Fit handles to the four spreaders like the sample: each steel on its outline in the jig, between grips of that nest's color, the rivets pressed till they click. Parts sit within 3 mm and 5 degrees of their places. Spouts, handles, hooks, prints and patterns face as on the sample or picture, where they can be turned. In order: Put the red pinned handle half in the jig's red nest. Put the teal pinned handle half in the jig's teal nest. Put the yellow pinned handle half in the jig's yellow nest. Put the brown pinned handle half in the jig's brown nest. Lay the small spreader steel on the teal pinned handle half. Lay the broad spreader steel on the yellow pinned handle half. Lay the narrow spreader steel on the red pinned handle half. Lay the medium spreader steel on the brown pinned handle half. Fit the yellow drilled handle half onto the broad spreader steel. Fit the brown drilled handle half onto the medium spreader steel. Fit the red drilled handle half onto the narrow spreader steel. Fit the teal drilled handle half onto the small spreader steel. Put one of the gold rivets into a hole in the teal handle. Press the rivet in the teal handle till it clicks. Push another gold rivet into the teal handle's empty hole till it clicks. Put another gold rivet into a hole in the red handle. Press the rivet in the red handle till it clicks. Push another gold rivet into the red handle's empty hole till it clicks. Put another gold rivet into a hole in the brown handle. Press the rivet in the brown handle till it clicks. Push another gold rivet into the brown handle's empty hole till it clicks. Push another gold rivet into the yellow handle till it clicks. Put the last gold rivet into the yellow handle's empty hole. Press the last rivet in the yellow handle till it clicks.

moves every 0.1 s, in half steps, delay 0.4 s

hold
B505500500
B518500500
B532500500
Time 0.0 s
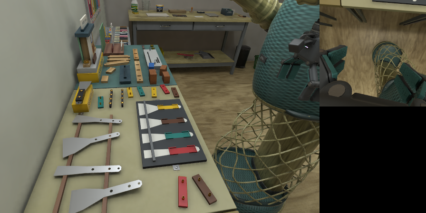C536 R598563363501600500505500600112e542488469

B540500500
B538500500
B526500500
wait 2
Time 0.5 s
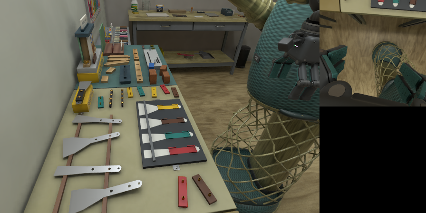C536 R586563364501600500505500600112e530488470

hold
hold
R484510491500498500500
R473518481500492500460
R452532464500476500460
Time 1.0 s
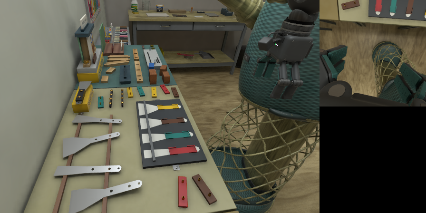C536 R581562364500600500505500600112e524489470

R430548448500458500460
R416558440500440500460
R413560437500430500466
R411560436499426502500
R413558437499426502500
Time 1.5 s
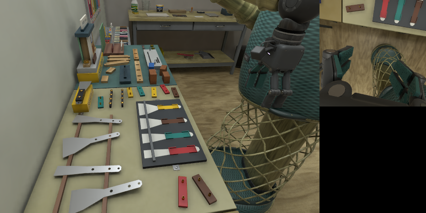C536 R572568359501600500492500600081e522493468

R418554441499430502500
R430548450499438502500e499560470
R457530468497462503500e498546484
R484512487497486501500e498522495
Re499502502
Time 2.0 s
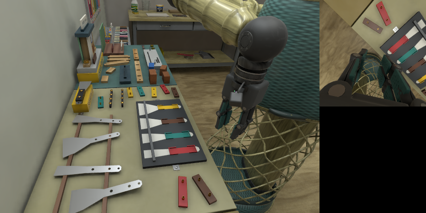C536 R546585340501600501429500570036e518517456

R502498501499500502500
hold
Re497512503
Re493538501
Re492556499
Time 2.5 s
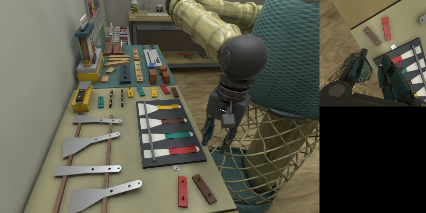C536 R541589336501600500418500557036e518523454

Re493554501
Re496552500
Re498550495
hold
hold
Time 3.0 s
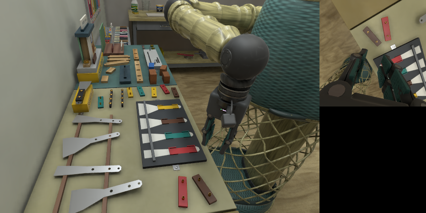C536 R541589336501600500418500557036e517530454

hold
hold
hold
hold
R493506495500494500500
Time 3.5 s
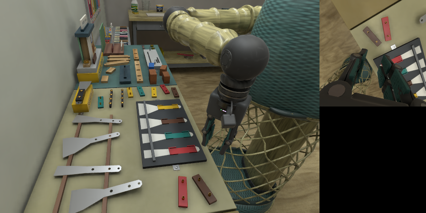C536 R541589336500600500418500557036e516539454

R489510491501488498500
R485512490501488498500e503492493
R490506494500492500500e503482499
hold
R502500501
hold
